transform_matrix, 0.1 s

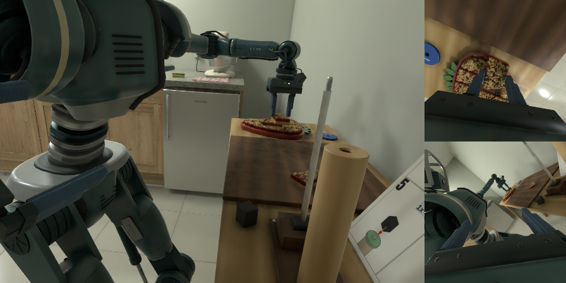R 181 -292 221, 17 98 0, 79 -14 -60, 110. L 392 473 93, 0 0 -100, -94 -34 0, 45. Base. Camera 397 -499 314, -23 91 -34, 96 26 5
right matrix: 0.589 0.789 0.174 0.181 -0.104 -0.139 0.985 -0.292 0.801 -0.598 0.001 0.221; gripper: 0.110
left matrix: 0.337 -0.942 0.000 0.392 -0.942 -0.337 -0.001 0.473 0.001 0.001 -1.000 0.093; gripper: 0.045
base: 0.000 0.000 0.000

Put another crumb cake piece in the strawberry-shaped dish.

left matrix: 0.488 -0.873 0.000 0.389 -0.873 -0.488 -0.001 0.481 0.001 0.001 -1.000 0.092; gripper: 0.041
